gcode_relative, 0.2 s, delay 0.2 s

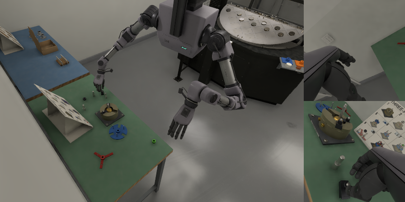R 272 -545 60, 2 1 -100, 92 38 3, 25, tips 15 27 124, 22 67 125, 5 67 125, -11 40 66, -27 38 59. L 440 269 409, 0 0 -100, -100 0 0, 96, tips 15 12 123, 26 -105 124, 5 -106 125, -16 -106 122, -40 -102 103. Base. Camera 996 478 1193, -57 -39 -72, -61 79 5

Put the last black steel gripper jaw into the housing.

T1 G91 G1 X-0.2 Y0.0 Z-8.9 A0.0 B0.0 C0.0 S31.0
